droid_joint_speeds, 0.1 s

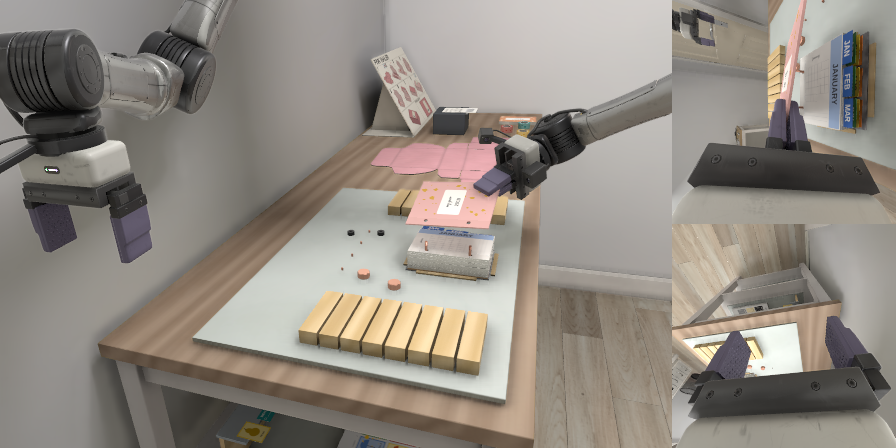R joints 35 15 -25 76 26 -103 20, 580 -222 1005, 0 0 -100, 0 -100 0, 94. L joints 5 50 -110 110 -93 -58 30, 78 140 908, 67 -64 -37, -37 15 -92, 2. Torso joints 642. Base. Camera 949 199 1224, -85 -34 -40, -34 94 -6

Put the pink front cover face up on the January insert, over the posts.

[0.00, -0.01, 0.00, -0.01, 0.00, 0.00, 0.00, 0.00, -0.17, -0.29, 0.08, -0.53, -0.37, -0.54, 0.48, 1.00, 0.000, 0.000, 0.000, 0.00]
